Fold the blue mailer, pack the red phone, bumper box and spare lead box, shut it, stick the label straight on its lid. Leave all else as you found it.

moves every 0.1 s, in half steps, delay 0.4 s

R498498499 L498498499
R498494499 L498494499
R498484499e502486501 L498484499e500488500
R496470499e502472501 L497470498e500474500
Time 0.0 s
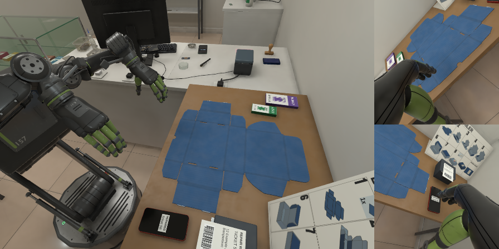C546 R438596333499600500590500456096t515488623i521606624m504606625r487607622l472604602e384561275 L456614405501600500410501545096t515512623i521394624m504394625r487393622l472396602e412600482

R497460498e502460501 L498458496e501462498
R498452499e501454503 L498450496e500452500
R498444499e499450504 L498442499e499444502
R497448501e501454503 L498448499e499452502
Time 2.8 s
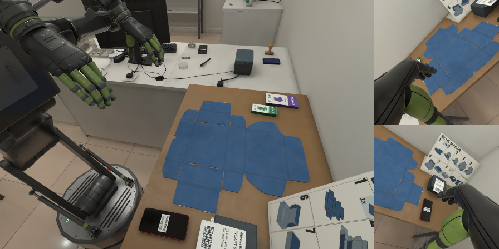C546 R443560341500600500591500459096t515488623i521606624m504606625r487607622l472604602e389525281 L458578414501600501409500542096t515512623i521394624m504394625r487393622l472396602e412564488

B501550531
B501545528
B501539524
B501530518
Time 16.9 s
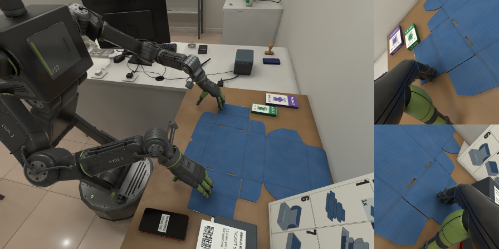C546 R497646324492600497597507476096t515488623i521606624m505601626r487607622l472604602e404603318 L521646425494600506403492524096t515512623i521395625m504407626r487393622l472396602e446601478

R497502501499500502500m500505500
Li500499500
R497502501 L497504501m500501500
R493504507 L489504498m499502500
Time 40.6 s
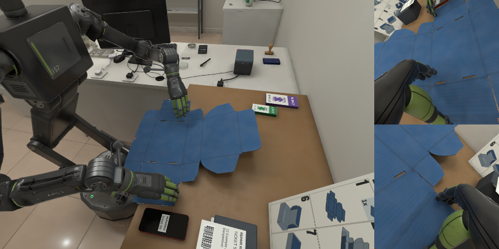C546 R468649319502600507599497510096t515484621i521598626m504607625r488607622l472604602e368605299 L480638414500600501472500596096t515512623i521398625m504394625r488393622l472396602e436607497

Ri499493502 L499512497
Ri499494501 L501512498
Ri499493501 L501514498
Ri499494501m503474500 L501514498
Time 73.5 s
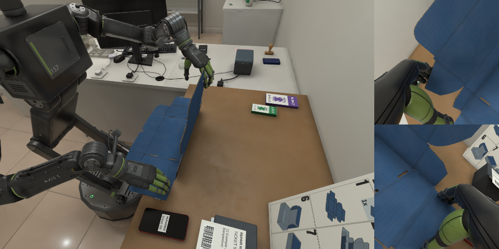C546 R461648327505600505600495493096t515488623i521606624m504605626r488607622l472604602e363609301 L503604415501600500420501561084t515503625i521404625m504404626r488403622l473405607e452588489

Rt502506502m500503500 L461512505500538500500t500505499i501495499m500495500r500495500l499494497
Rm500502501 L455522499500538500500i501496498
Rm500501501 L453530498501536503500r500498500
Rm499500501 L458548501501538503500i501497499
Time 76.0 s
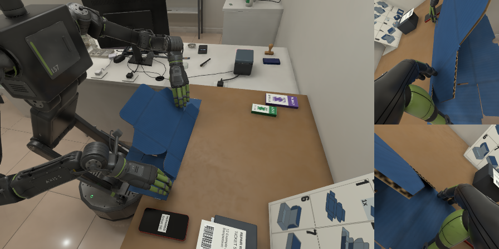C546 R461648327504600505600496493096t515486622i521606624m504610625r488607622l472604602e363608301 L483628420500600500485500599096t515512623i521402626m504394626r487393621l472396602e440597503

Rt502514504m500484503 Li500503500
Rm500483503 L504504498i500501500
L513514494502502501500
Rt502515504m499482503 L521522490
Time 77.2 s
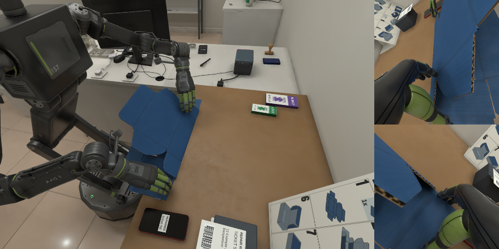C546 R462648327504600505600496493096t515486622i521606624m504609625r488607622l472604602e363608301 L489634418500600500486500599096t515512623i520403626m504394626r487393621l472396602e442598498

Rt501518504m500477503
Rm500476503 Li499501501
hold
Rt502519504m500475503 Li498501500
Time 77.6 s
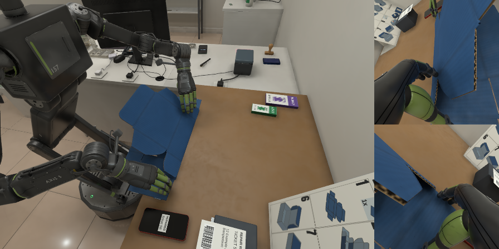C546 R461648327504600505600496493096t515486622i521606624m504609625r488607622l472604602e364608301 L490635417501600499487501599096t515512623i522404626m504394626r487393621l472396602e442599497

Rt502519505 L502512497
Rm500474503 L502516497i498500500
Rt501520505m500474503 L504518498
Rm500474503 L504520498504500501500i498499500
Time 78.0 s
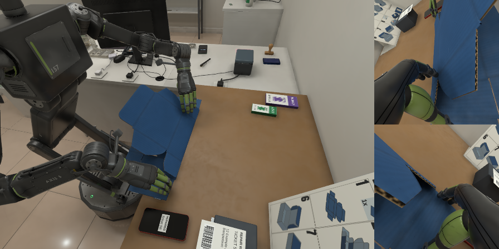C546 R461648327504600505600496493096t515486622i521606624m504609625r488607622l472604602e364608301 L490635417501600499487501599096t515512623i522405627m504394626r487393621l472396602e442599497

L505520496
Rm500474502 L505522496i498498499
L505522496i497497499
L505522496
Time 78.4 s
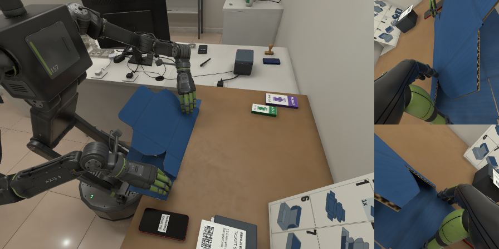C546 R461648327505600505600496493096t515488623i521606624m504608625r488607622l472604602e363608301 L490635417501600498488502599096t515512623i521405627m504394626r487393621l472396602e442599497

Rt501518504 Li499499500
Rt501517504 L501512496i501502500
Rt501517504 L499514497
L499518497
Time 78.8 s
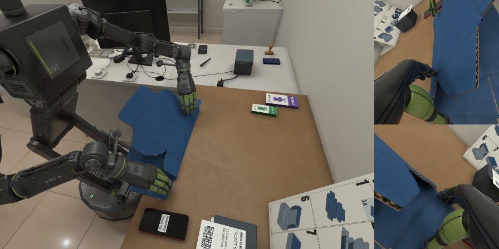C546 R461648327505600505600495493096t515488623i521606624m504606625r488607622l472604602e363608301 L490637417501600498488502599096t515512623i518401626m504394626r487393621l472396602e441599497

Rm500477502 L499518497i502506502
L498518496i502508503
Rt501518504 L497518498i503509503
Rm500478502 L497520498i503507502
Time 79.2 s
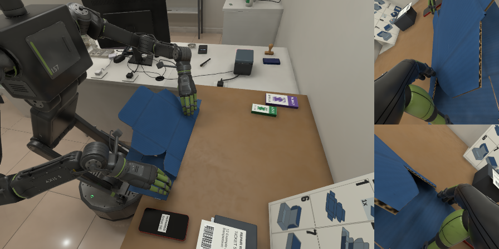C546 R462648327505600505600495493096t515487623i521606624m504605625r488607622l472604602e363608301 L491638417501600499487502599096t515512623i517399625m504394626r487393621l472396602e441600497

L498522499i504507501
L498522499i504506501
Rt501519504 L496524499i504506502
L496524499i505509503
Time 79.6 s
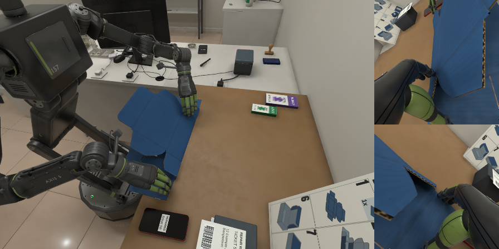C546 R462648327505600505600495493096t515487623i521606624m504605625r488607622l472604602e363608301 L491639417501600498487503599096t515512623i517400626m504394626r487393621l472396602e441600497

Rm500478502 Li505509502
L495524497i505509502
Rm501479502 Li506509502
Rt501519505 L494526498
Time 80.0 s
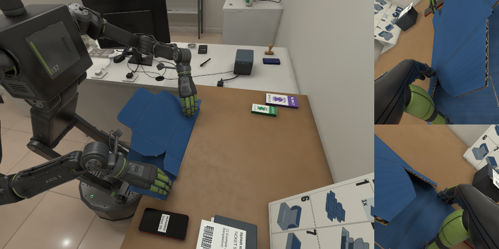C546 R462648327505600505600496493096t515487623i521606624m504606625r488607622l472604602e363608301 L491640417502600497487503599096t515512623i518399625m504394626r487393621l472396602e441601497

hold
Rt501520505m500479503 L493526500i505509502
hold
L494526498
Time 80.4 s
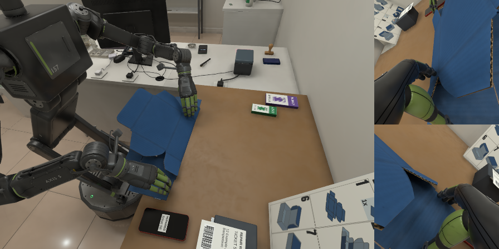C546 R462648327505600505600496493096t515487623i521606624m504606625r488607622l472604602e363608301 L491640417502600496486504599096t515512623i520400626m504394626r487393621l472396602e440601497

hold
Rt501518504m500479502 L492528497i505509502
hold
hold
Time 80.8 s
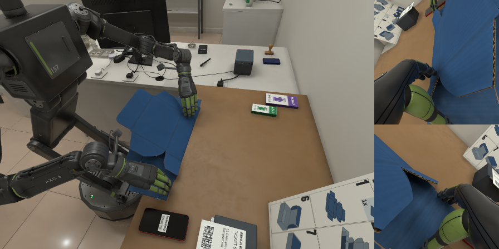C546 R461648327505600505600495493096t515488623i521606624m504606626r488607622l472604602e363608301 L491640417502600496486504599096t515512623i520400626m504394626r487393621l472396602e440601497

hold
hold
hold
Rt501518504 Li504509502
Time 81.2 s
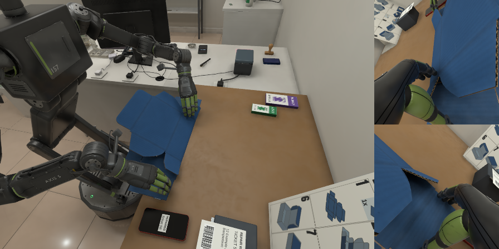C546 R461648327505600505600496493096t515488623i521606624m504606626r488607622l472604602e363608301 L491640417502600496486505599096t515512623i521400626m504394626r487393621l472396602e440601497

L494528498
Rm500480502
hold
hold
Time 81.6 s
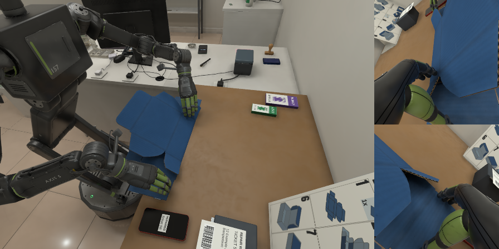C546 R461648327505600505600496493096t515488623i521606624m504606626r488607622l472604602e363608301 L491640417502600496486504599096t515512623i521400626m504394626r487393621l472396602e440601497

Rm500480501
Li503509502
hold
Rm500480502 L492528497
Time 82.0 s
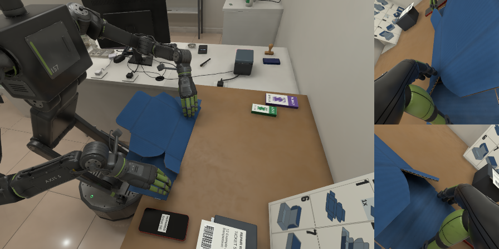C546 R461648327505600505600496493096t515488623i521606624m504606626r488607622l472604602e363608301 L491641417502600496486505599096t515512623i522400626m504394626r487393621l472396602e440601497

Rt502517504
hold
L494526498
Li502509502
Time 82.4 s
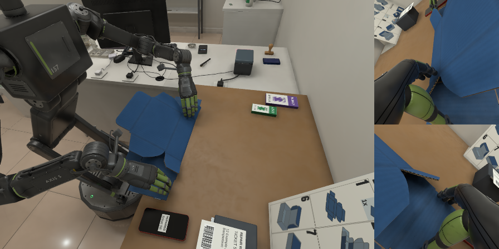C546 R461648327504600505600496493096t515488623i521606624m504606625r488607622l472604602e363608301 L491641417502600496486505599096t515512623i522400626m504394626r487393621l472396602e440601497

hold
L494528498
hold
L494526498i502508502
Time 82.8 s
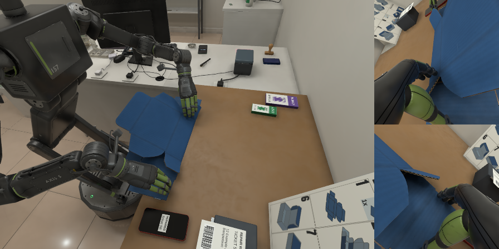C546 R461648327504600505600496493096t515488623i521606624m504606625r488607622l472604602e363608301 L491641417502600496486505599096t515512623i521400626m504394626r487393621l472396602e440601497

Rm500480503
hold
hold
hold
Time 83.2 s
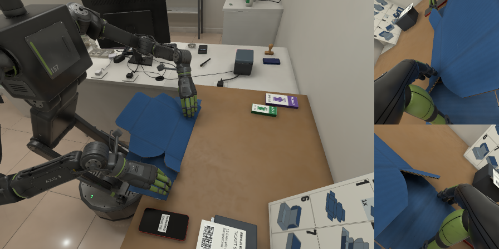C546 R461648327504600505600496493096t515488623i521606624m504606625r488607622l472604602e363608301 L491641417502600496487505599096t515512623i521400626m504394626r487393621l472396602e440601497

L497528498i503507501
hold
hold
L494526498
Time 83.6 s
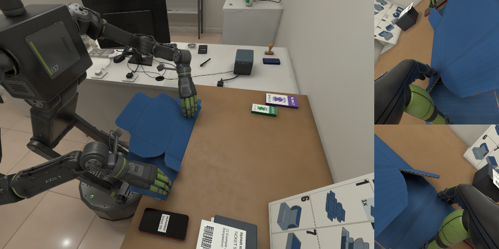C546 R461648327504600505600496493096t515488623i521606624m504606625r488607622l472604602e363608301 L491641417502600496487504599096t515512623i521400626m504394626r487393621l472396602e440601497

Li502509502
Rt501516503 Li502510502
hold
Li503510503
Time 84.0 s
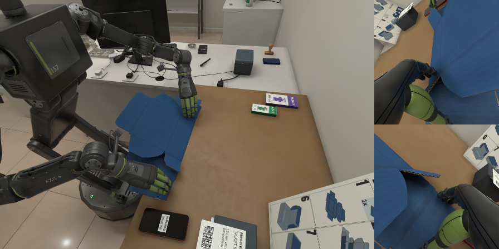C546 R461648327504600505600496493096t515488623i521606624m504606625r488607622l472604602e363608301 L491641417502600496487505599096t515512623i521399625m504394626r487393621l472396602e440601497

L496526499
Rt501516504 Li503509502
hold
Rm500481502 Li503508501
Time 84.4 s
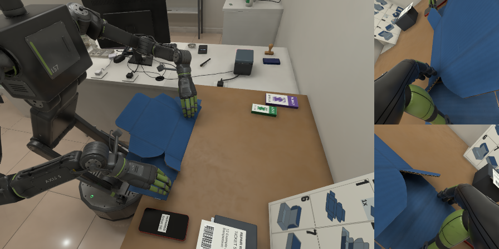C546 R461648327504600505600496493096t515488623i521606624m504606625r488607622l472604602e363608301 L491641417502600496487504599096t515512623i521400625m504394626r487393621l472396602e440602497

hold
Li503508502
Li503510503
hold
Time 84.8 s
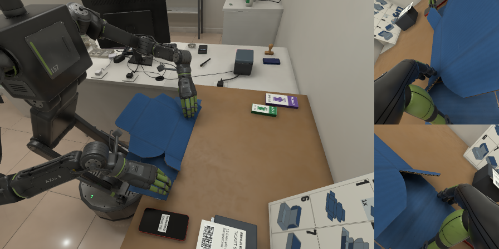C546 R461648327505600505600496493096t515488623i521606624m504606625r488607622l472604602e363608301 L491641417502600496487504599096t515512623i521399626m504394626r487393621l472396602e440602497

Rt502516504 Li503510502
Li503509502
hold
Li503508502
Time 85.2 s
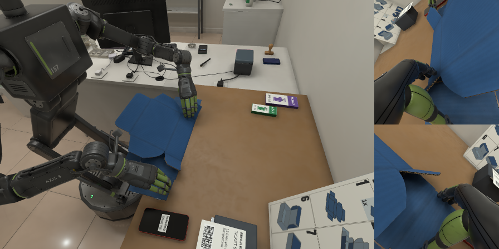C546 R461648327505600505600496493096t515488623i521606624m504606625r488607622l472604602e363608301 L491642417502600496487504599096t515512623i521399626m504394626r487393621l472396602e440602497

hold
L497514498
Rm500482503 L497496498514504504500
L498478499514504504500
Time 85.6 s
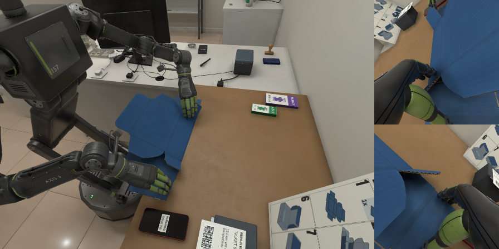C546 R461648327505600505600496493096t515488623i521606624m504606625r488607622l472604602e363608301 L491642417502600496487504599096t515512623i521399626m504394626r487393621l472396602e440602497

L501464498512504503500i502507501
L494448501508502503500
Rm499483502 L477430506503496502500i500501500
L467420510502486501500i499501500
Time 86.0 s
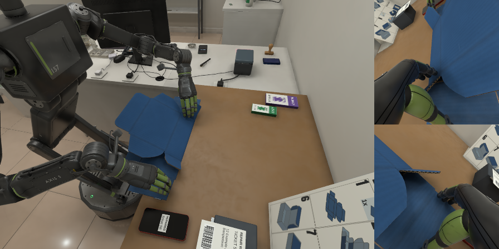C546 R462648327505600505600496493096t515488623i521606624m505606625r488607622l472604602e363608301 L491640417500600500487500599096t515512623i522401626m504394626r487393621l472396602e441601496

L465416506502474501500i499501500
Rm499484502 L477424499502464501500r500501500
L491438496502462501500i499497500
Rt502516503 L509450494502462501500t500498501i499491499m500502500r500502500l500501501
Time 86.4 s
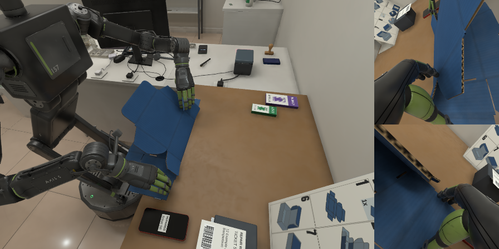C546 R462648327505600505600495493096t515488623i521606624m505605625r488607622l472604602e363608301 L487627419499600504485496599096t515512623i523406627m504394626r487393621l472396602e443596498

L523460494502462501500i499491498r500501500
Rm499484503 L532470492500466500500t500497501i500496499m500503500r500502500l500502501
L532480492500472500500
Rt503516504m499485503 L529488493500476500500t500496501m500501500r500503500l500502501
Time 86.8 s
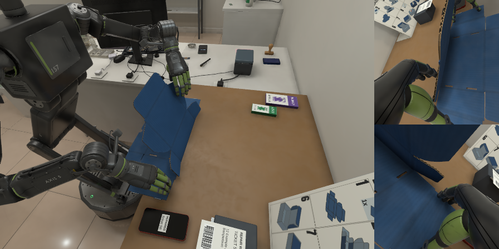C546 R462648327505600505600496493096t515488623i521606624m504606625r488607622l472604602e363608301 L482612420498600504460496592096t515512623i522404627m504394626r487394621l472396602e444591502

L529494493500480500500t500489502i500504501m500502500
Rt503516504 L529498493502482501500t500497500i500503500m500504500r500503500
L529500493502484501500t500501500i500499500m500500499l500502501
L529500493500484500500t500492501i500502501m500503500r500503500l500503502
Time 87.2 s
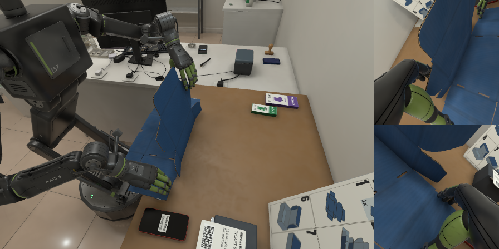C546 R461648327505600505600496493096t514488623i521606624m504606625r488607622l472604602e363608301 L488606419497600503439496579096t515509624i521398626m504397626r488397621l472398604e447589499

L530500491500484500500t500500499i500502500m500503500l500499500
Rm499486502 L532500499500484500500t500500499m500505500r500503500l501500500
L536502511501486498500i500501499l501502501
Rt504516504 L544504536501490498500t500499500i500498499m500501500
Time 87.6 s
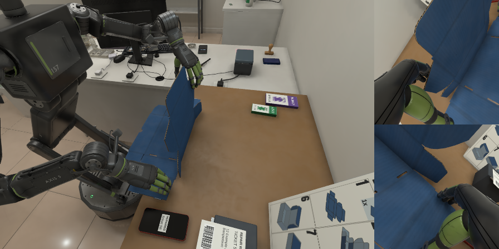C546 R461648327505600505600496493096t515488623i521606624m504606625r488607622l472604602e363608301 L494605418496600503429495570090t515504625i521399626m504399625r488400621l472400605e449588495

L551508564t500492501i500502500m500502500
L545508563t500501500i500501500m501500500
L522504531t500503499m500499500
Rm499487503 Lt500504499m500499500
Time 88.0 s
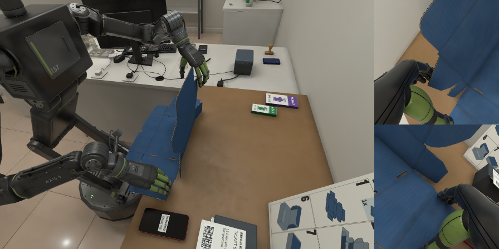C546 R462648327505600505600496494096t515488623i521606624m504606625r488607622l472604602e363608301 L501605420496600502422495562083t515502625i521403626m504404625r488403621l473402606e450587493

Rm499487503
hold
hold
R484528502t502513503i500493501m499488501r500495500l500497502 L463516516498500499500
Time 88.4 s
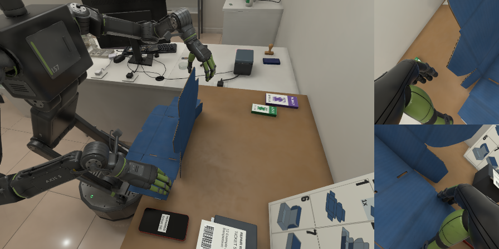C546 R462648327504600505600496494096t515488623i521606624m504606625r488607622l472604602e363608301 L508606431496600502421496561082t515502625i521404626m504404625r488403621l473402606e448586499

R479512503502500508500t501513501i500487501m500487500r500489500l500492504 L422530535498498496500
R477496506t500512501i500493501r500488500l500491504 L407534544
R480482506501500503500t500510500i500491500m500487500r500488500l501492504 L406528541498500496500t500499500r500502500l500502501e435502582
R482468505t500511500i500489500m500487500r500489500l501492503 L415526523494504487500t500494501i500501500m500501500e436498573
